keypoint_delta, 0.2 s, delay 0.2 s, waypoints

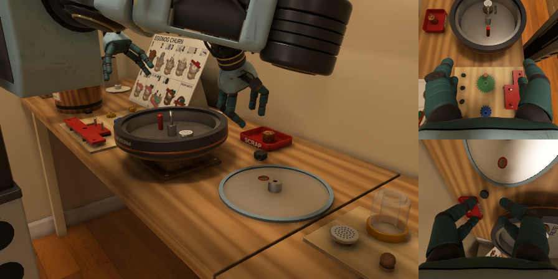R 82 251 816, 26 91 31, -84 37 -39, 37, tips 19 -27 131, 19 26 131, -19 26 131, -19 -26 131. L -245 195 1091, 39 74 -54, -81 0 -58, 112, tips 19 66 131, 19 -66 131, -19 -66 131, -19 66 131. Base. Camera 1202, -1 36 93, 100 2 0

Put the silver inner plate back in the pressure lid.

R558529426510501488506504477t499500500i500501500m500500500r500500500 L500501500500499500499499501m500501500r500500500 B500500500
